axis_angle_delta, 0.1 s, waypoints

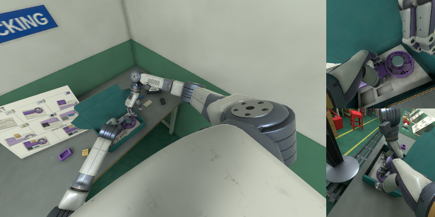R 508 -139 901, -30 -5 -95, -17 99 0, 20, tips 15 29 124, 24 64 126, 7 65 126, -10 40 66, -22 39 59. L 521 -4 833, 1 -22 -98, -99 -10 1, 40, tips 15 -18 124, 24 -73 125, 6 -73 125, -10 -43 56, -22 -42 51. Base. Camera 107 -42 1518, 45 -33 -83, -60 -80 0

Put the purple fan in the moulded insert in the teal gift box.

right position: 0.0 0.1 0.0; gripper: 2.1; thumb: 0.0 0.0 0.0; index: 0.0 0.0 0.0; ring: 0.0 0.0 0.0; little: 0.0 0.0 -0.1
left position: 0.0 0.0 0.0; rotation: -0.65 0.61 0.45 0.1; gripper: 5.6; thumb: 0.0 0.7 -0.1; index: 0.0 -0.9 0.0; middle: 0.0 -1.0 0.0; ring: 0.0 0.2 0.4; little: 0.0 0.2 0.4
base: 0.0 -0.1 0.0
